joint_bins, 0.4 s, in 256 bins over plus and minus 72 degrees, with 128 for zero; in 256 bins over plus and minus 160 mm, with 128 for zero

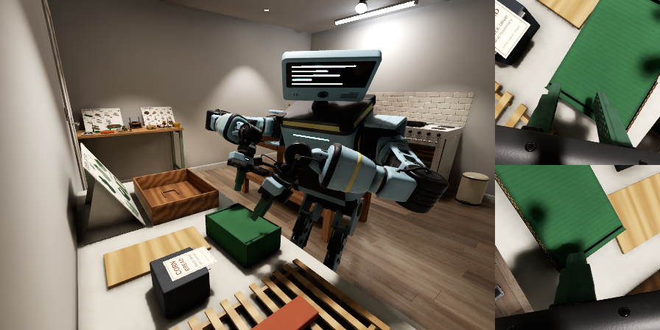R joints 124 33 -96 118 69 -73 19, 507 -69 153, 47 18 -87, 85 -37 38, 0. L joints 102 36 -70 99 76 -76 -16, 583 107 148, 33 -36 -87, -93 -28 -24, 40. Torso joints 431. Base. Camera 1026 519 488, -66 -69 -30, -72 69 1

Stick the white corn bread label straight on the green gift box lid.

122 127 133 101 155 132 123 0 122 138 129 126 127 155 82 93 129 128 128 128
